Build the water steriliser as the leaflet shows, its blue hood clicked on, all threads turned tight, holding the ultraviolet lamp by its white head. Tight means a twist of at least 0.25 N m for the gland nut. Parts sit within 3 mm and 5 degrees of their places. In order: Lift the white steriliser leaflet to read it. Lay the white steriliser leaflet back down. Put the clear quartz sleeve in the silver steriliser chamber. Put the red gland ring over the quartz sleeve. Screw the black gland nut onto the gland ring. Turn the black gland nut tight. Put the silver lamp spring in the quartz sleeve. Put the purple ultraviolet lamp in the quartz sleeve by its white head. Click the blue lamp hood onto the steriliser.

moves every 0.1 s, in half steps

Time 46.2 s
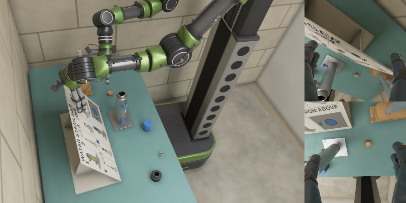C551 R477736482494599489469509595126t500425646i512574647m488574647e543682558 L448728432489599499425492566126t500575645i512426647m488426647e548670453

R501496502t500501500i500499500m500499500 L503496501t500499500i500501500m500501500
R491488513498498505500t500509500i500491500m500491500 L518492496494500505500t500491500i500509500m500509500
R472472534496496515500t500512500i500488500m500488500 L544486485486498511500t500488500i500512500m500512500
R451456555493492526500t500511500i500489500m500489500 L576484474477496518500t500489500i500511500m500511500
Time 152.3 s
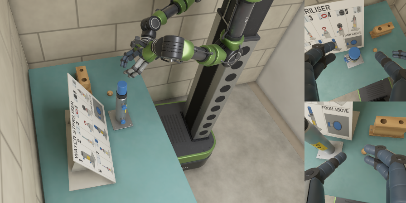C551 R503741495440571464448500586032t500475645i512524647m488524647e584687594 L507697454436577502507503600072t500545646i512456647m488456647e607688478

hold
hold
hold
L504496503
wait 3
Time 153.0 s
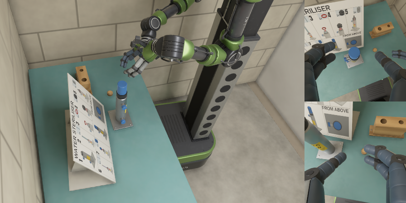C551 R503741495440571464448500586032t500475645i512524647m488524647e584687594 L507697454436577502507503600072t500545646i512456647m488456647e607688478

hold
hold
hold
hold
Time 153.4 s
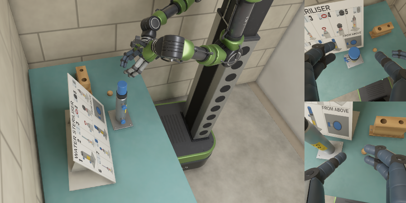C551 R503741495440571464448500586032t500475645i512524647m488524647e584687594 L507697454436577502507503600072t500545646i512456647m488456647e607688478

hold
hold
hold
hold
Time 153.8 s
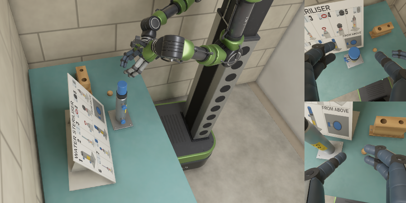C551 R503741495440571464448500586032t500475645i512524647m488524647e584687594 L507697454436577502507503600072t500545646i512456647m488456647e607688478

done
